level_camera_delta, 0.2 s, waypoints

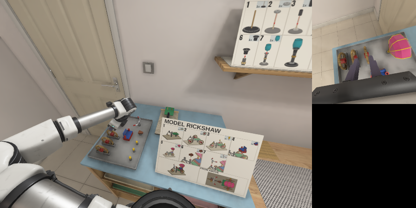R -256 486 406, -56 81 15, 27 0 96, 27. Base. Head 9 38. Camera 626, 0 62 79, 100 0 0

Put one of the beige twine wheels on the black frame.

R504512501502497507500 B500500500
